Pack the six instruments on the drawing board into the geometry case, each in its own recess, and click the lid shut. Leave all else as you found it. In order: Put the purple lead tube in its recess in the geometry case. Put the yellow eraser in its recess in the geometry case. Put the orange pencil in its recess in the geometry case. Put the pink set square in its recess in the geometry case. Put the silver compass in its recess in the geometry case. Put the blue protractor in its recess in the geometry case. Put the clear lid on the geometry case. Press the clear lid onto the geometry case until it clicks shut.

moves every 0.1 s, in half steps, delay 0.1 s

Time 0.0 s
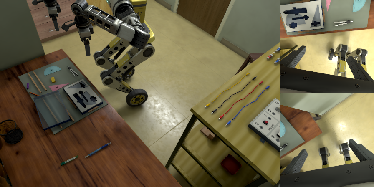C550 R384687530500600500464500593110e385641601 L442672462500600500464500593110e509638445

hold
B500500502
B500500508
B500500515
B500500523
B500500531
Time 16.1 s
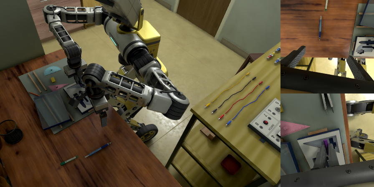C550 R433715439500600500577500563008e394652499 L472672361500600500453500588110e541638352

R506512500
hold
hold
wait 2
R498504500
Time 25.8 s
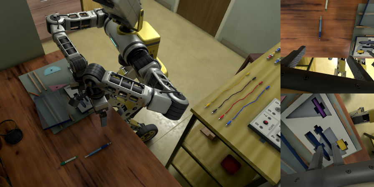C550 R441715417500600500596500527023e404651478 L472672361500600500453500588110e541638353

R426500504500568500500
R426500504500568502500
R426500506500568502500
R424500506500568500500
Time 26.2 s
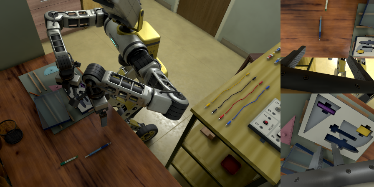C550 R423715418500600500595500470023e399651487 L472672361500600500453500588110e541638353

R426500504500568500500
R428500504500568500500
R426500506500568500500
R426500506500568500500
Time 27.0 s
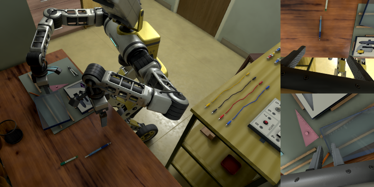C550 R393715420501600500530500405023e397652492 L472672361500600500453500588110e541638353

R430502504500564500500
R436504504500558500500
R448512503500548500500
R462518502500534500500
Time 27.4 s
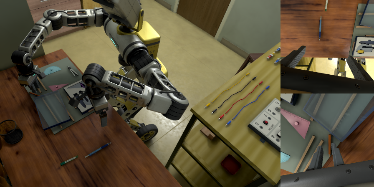C550 R378715421500600500483500401023e397653491 L472672361500600500453500588110e541638353

R478520501500520502500
R490516501500510502500
hold
R500502500
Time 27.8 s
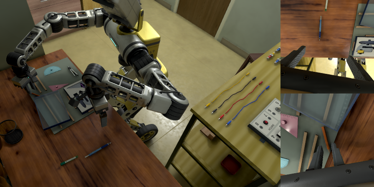C550 R373719422500600500465500406023e398656489 L472672361500600500453500588110e541638353

hold
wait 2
R500504500500498500500
R498510500
R498518502500498500500
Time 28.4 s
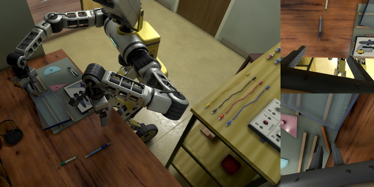C550 R373719422500600500466500406023e398656489 L472672361500600500453500588110e541638353

R498522502500496500500
R498520500
R500514498
R500506500
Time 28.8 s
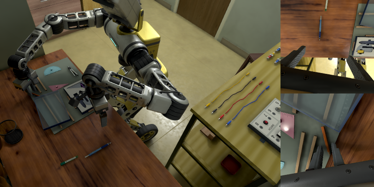C550 R372723422500600500468500405023e398658489 L472672361500600500453500588110e541638353

hold
R500500500500500500477
R500500500
hold
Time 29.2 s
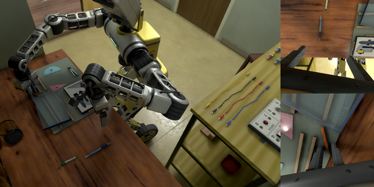C550 R372724422500600500468500405007e398659489 L472672361500600500453500588110e541638353

hold
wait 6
R500490500
R502476500
R510458499500492500500
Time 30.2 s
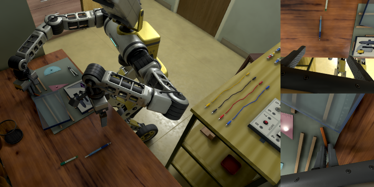C550 R372723422500600500468500405007e398657489 L472672361500600500453500588110e541638353

R520448499500478500500
R538460498500458500500
R554482497500442500500
R564496496502434500500
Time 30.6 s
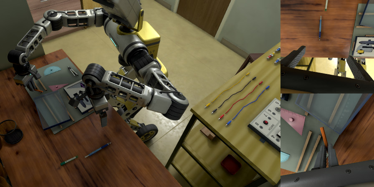C550 R377715422500600500484500401007e397653491 L472672361500600500453500588110e541638353

R566498496502432498500
R566500496500430498500e500490502
R564500498500430500500
R566500498500430500500
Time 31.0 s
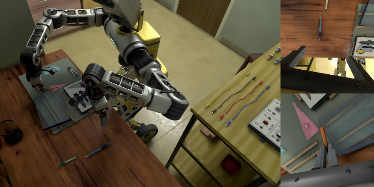C550 R392714421500600500540500408007e397651492 L472672361500600500453500588110e541638353

R566500496500430498500
R566500496500432498500
R566502496500432500500
R564502496500430500500
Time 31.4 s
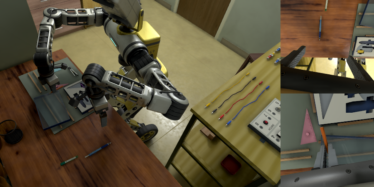C550 R407714420500600500580500440007e398651491 L472672361500600500453500588110e541638353

R564500496500430500500
R566500498500430500500
R566500498500432500500
R564500496500432498500
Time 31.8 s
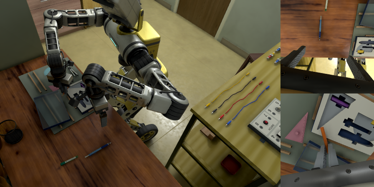C550 R419714419500600500598500482007e399651488 L472672361500600500453500588110e541638353

R564500496500430498500
R564502496500432500500
R562504497500436500500
R554508497500444500500
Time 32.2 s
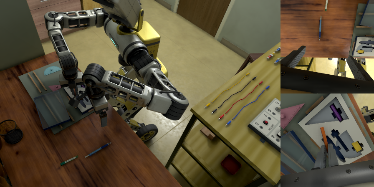C550 R433714419500600500595500533007e401651483 L472672361500600500453500588110e541638353

R542512498500456500500
R526518499500472500500
R514520499500484500500
hold
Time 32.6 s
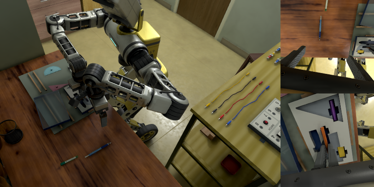C550 R442717418500600500578500563007e404654478 L472672361500600500453500588110e541638353

R500504500
hold
hold
hold
R500504500
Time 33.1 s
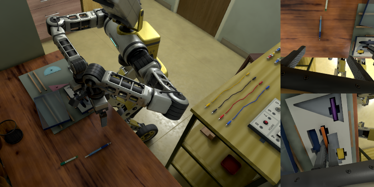C550 R443718418500600500577500564007e404654478 L472672361500600500453500588110e541638353

R502508500
R502512500
R500512500
R500508500
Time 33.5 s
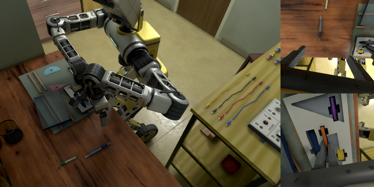C550 R443720418500600500577500564007e404655478 L472672361500600500453500588110e541638353

R500506500
hold
hold
hold
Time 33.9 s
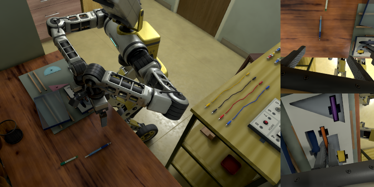C550 R443721418500600500577500564007e404656478 L472672361500600500453500588110e541638353

R500500500500500500510
R500500500500500500506
hold
hold
R500492500
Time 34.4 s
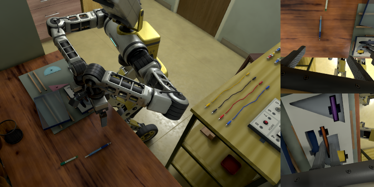C550 R443721418500600500577500564013e404656478 L472672361500600500453500588110e541638353

R498482502
R481474509500492500500
R457470518500482500500
R428474530500470500511
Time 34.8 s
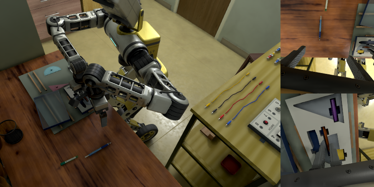C550 R440717419500600500574500567013e402653482 L472672361500600500453500588110e541638353

R401486543500460500500
R385498548500454500500
R381502550502450500500
R391504546502454500500
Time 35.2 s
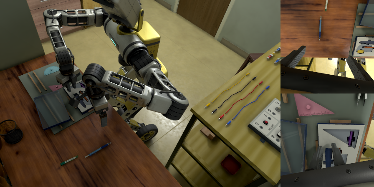C550 R422715427500600499555501583024e396653494 L472672361500600500453500588110e541638353

R408510541500462500500
R434516528500472500500
R465520514500484502500
R486518505500494502500
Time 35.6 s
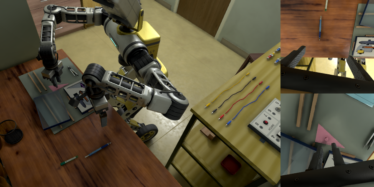C550 R401717436501600500528500596024e393655507 L472672361500600500453500588110e541638353

hold
hold
hold
hold
hold
